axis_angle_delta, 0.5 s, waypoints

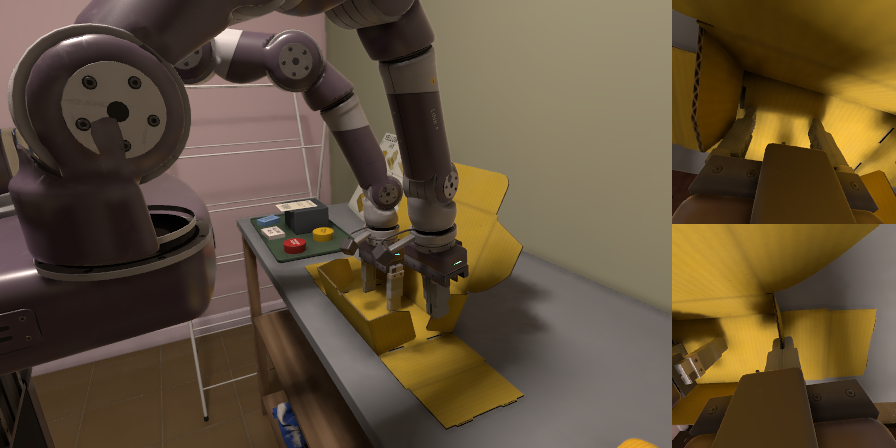R 492 -125 919, 15 1 -99, -1 -100 -1, 4. L 498 41 865, 0 0 -100, -2 -100 0, 76. Base. Camera 59 -542 1272, 47 82 -33, 86 -51 -3

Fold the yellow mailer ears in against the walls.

right position: -0.3 0.1 -0.4; rotation: -0.51 0.54 0.67 0.4; gripper: 0.5
left position: -0.2 0.1 -0.4
